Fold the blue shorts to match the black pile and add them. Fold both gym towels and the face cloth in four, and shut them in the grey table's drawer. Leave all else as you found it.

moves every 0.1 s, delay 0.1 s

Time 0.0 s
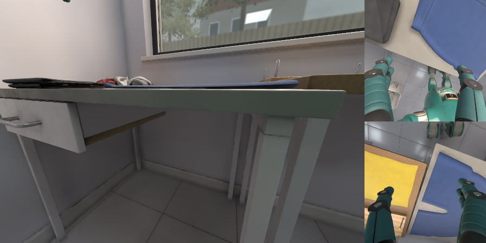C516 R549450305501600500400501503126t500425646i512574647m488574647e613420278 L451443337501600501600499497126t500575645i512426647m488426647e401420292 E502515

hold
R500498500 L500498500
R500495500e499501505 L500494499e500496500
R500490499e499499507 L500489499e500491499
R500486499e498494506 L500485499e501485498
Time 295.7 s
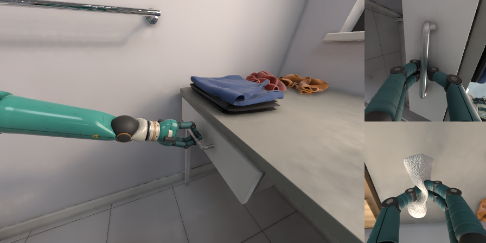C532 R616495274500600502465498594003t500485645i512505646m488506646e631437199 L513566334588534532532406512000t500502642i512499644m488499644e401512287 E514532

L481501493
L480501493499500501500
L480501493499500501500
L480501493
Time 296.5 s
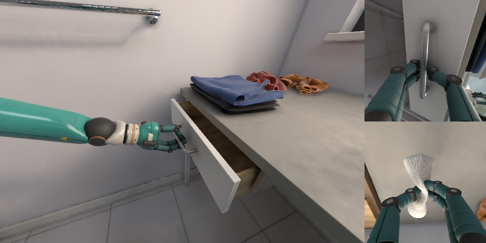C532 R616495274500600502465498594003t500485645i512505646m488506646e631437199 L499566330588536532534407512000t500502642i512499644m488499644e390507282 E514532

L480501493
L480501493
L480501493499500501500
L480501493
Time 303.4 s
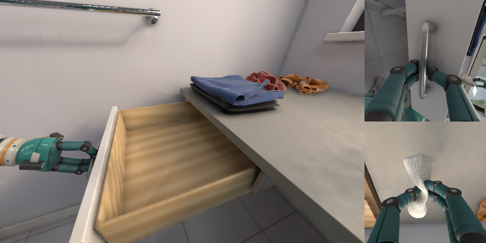C532 R616494274500600502465498594003t500485645i512505646m488506646e631437199 L441567309584545530543411515000t500501642i512499644m488498644e366474267 E514532

L492499497
L491499497500500501500
L491499497
L492499498
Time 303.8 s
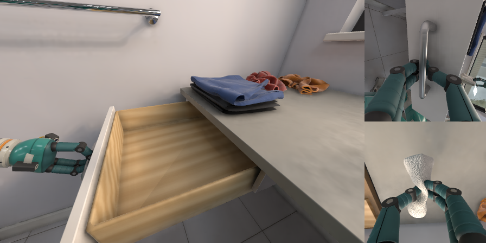C532 R616494274500600502465498594003t500485645i512505646m488506646e631437199 L439567309584546530543411515000t500501642i512499644m488498644e365473267 E514532

L492499498
L492499497
L491499497
L491499498
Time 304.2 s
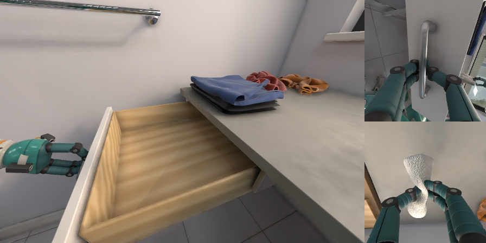C532 R616494274500600502465498594003t500485645i512505646m488506646e631437199 L437567308584546530543411515000t500501642i512499644m488498644e365473266 E514532

L491499498499500501500
L491499497
L492499498
L492499498
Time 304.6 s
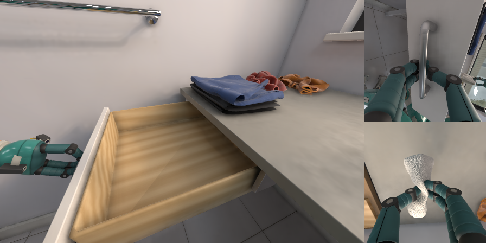C532 R616494274500600502465498594003t500485645i512505646m488506646e631437199 L434567307584546529544411516000t500501642i512499644m488498644e365471266 E514532

L492499497
L491499497
L491499498500500501500
L492499498
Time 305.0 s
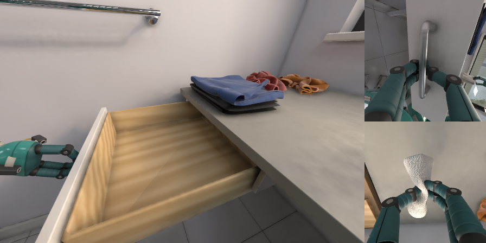C532 R616494274500600502465498594003t500485645i512505646m488506646e631437199 L432567306584546529544411516000t500501642i512499644m488498644e365471265 E514532

L492499498
hold
hold
hold
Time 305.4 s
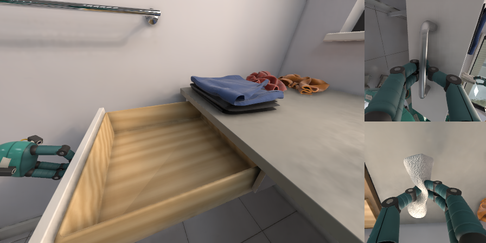C532 R616494274500600502465498594003t500485645i512505646m488506646e631437199 L430567306583547529544412516000t500501642i512499644m488498644e364470265 E514532

L500500500500500500500
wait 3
L500500500
hold
hold
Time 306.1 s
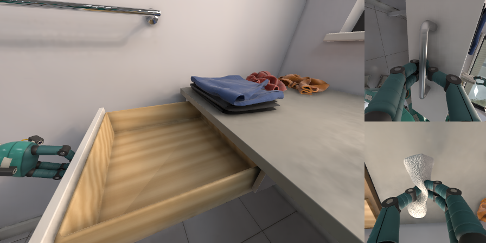C532 R616494274500600502465498594003t500485645i512505646m488506646e631437199 L431567306583547529544412516000t500500642i512499644m488499644e364470265 E514532

Lt500479484i500518489m500517490
Lt500483488i500513492m500514492
R497499500 L498499499t500497498i500502499m500502499
R494499501 L496499499t500510503i500491503m500492503
R490498503501500500500 L496499499t500519503i500483503m500483503
R486498504 L497499500t500524502i500478502m500478502
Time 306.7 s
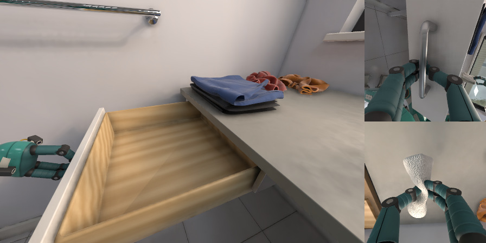C532 R615494275500600502465498594003t500485645i512505646m488506646e631437200 L430567306583547529544412516000t500504643i512495645m488495645e364470265 E514532

R482498504501501501500 Lt500519501i500482501
R479498505501501501500
R480498504
R483498504501500501500 L500499500t500502501i500499500m500499500
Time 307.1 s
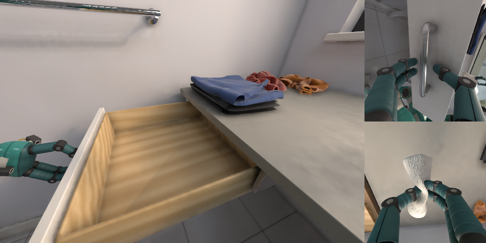C532 R607493277499600504466496594003t500485645i512505646m488506646e631436203 L429567306583547529544412516032t500525644i512476647m488476647e364470265 E514532

R487498503
R491498502
R495499501501500500500 Lt500501502m500501500
hold
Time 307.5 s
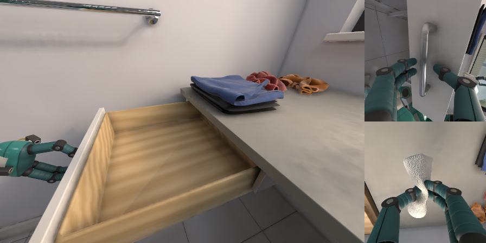C532 R602493278498600504466495594003t500485645i512505646m488506646e631434205 L429566306583547529544412516033t500525645i512475647m488475647e364469265 E514532

R500500500
hold
hold
Li500501499
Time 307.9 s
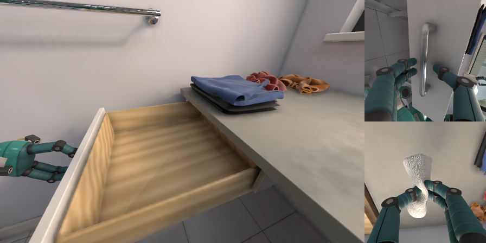C532 R601493278498600505466495594003t500485645i512505646m488506646e631434205 L429566306583547529544412516032t500524646i512475647m488476647e364469265 E514532

Lt500502500
hold
R497500501 L501500500
R491500503 L499500499t500502500
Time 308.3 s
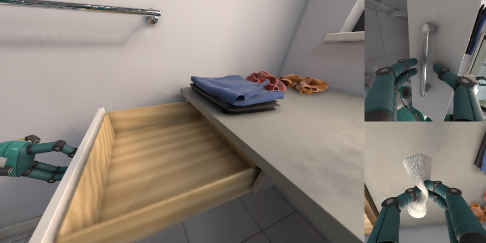C532 R601493278498600505466495594003t500485645i512505646m488506646e631434205 L429566305583547529544412516032t500525646i512476646m488476647e364469265 E514532

R482499505501500501500 L496499498
R475499506502500501500 L492499497
R468499507502500501500 L489498496t500499500
R462499510503500501500t500531482e493487522 L488497496
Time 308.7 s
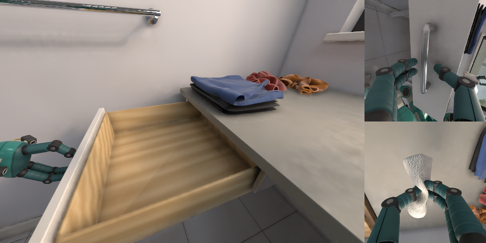C532 R593493280498600507466493594003t500485645i512505646m488506646e630433209 L427566304583547529544412516033t500526646i512476646m488476647e364469264 E514532

R458499512503500502500 L489495496
R457499512503500502500 L490494496
R458500512503500502500 L492493496
R458499513504500502500 L493493497
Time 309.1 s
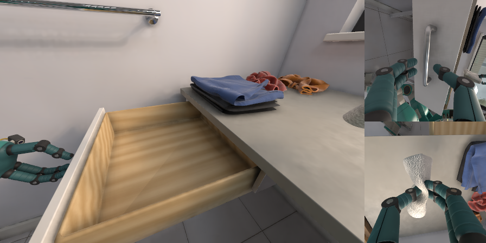C532 R575492285496599511466488593003t500485645i512505647m488506646e626427220 L422564303583547529544412516032t500525646i512476646m488476647e364466263 E514532

R458499513504500502500 L495493498
R458500513504500501500e481486531 L497492498500500501500
R457501513505500501500e478485531 L499491499
R458501513505500502500e477489530 L500491499499500501500
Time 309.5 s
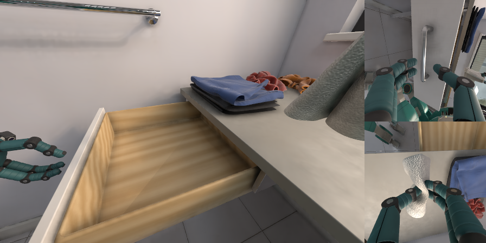C532 R557492291494598517467482593003t500486645i512505647m488506646e619422234 L420560302583548530545412516032t500525646i512476646m488476647e363462263 E514532

R458502512504500502500e475490530 L500490499499500502500
R458503511504500501500 L501489499499500503500
R457503511505500501500 L500487500499500504500
R458505512505500501500 L500487499498500504500
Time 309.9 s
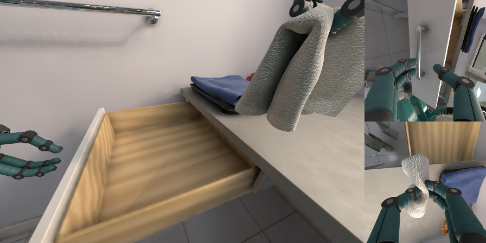C532 R538494296493597523467476591003t500486645i512506647m488506647e608417247 L421556301581551529548414517032t500525646i512476646m488476647e364456262 E514532

R458505514506500501500e466494527 L501485499498500505500
R460506516506500501500e465495525 L501484498498500505500
R462507520506500502500e466500524 L501481498498500505500
R466509524506500502500e468503522 L501479498498500506500
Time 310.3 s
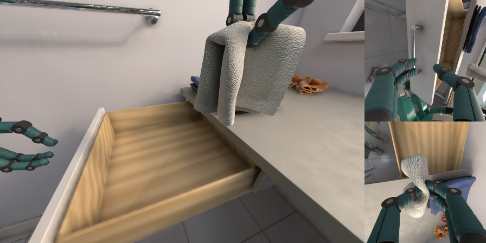C532 R520496303492595530468469589003t500486644i512506647m488506647e593415260 L421549301577558528554418520032t500525646i512476646m488476647e365446261 E514532

R471512529507500502500 L502477499498500506500
R477513533508500502500 L505475499498500505500
R480517534508500502500 L508473499498500505500
R482520534507500502500 L510471500499500505500
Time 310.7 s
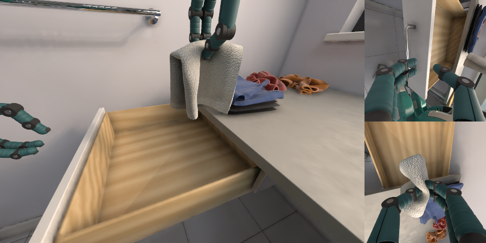C532 R508501316490591540469459586003t500486644i512506647m488506647e581418269 L422539300572565526561424522032t500525646i512476646m488476647e369434258 E514532

R484522534507500502500 L512471501499500505500
R485524533507500502500 L513472502498500505500
R486526532507500501500e480521515 L513473502498500504500
R487527531506500501500e480524514 L513474502498500504500
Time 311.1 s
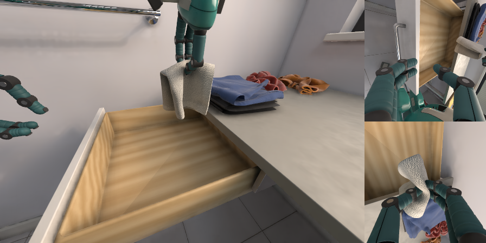C532 R501511330487587548470451582003t500487644i512506647m488507647e573427277 L427527301566571524567430524032t500525646i512476646m488476647e376420255 E514532

R488529530506500502500e483527513 L513476503498500504500
R490531529506500502500e484529512 L512479503498500504500e523476500
R490533527505500502500e485530510 L510483503499500504500
R491536525504500502500e485533509 L509485503499500503500
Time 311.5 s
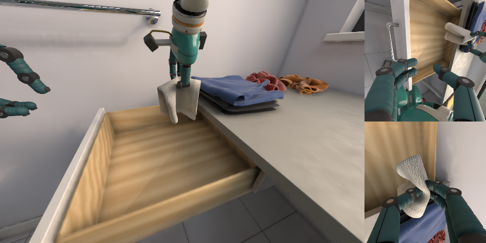C532 R496524343486582555471444577003t500487644i512506647m488507647e565438282 L432517302561576522571435526032t500525646i512476646m488476647e385409253 E514532

R493535522504499501500e486532507 L508487504499500503500
R495530517504499501500 L507490503e511491497
R496525512 L505493502499500501500e504496496
R497518509 L503495501500500501500e500499495
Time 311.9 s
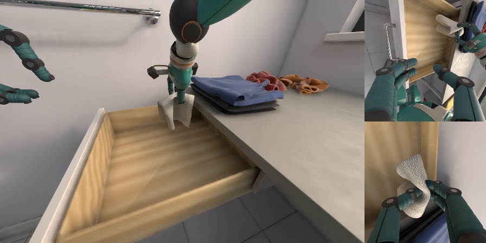C532 R493539352484580558472440575003t500487644i512506647m488507647e558452285 L435513303558578521574438527032t500525646i512476646m488476647e392403252 E514532

R498511506 L502497501500500501500e499499497
R499506502501500500500 Le499501499
hold
hold
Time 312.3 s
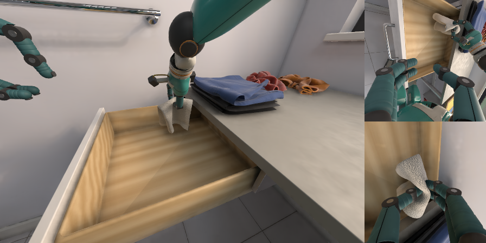C532 R492543354484579559472439574003t500487644i512506647m488507647e556457286 L436512303557579521574439527032t500525646i512476646m488476647e392402251 E514532

hold
hold
hold
hold
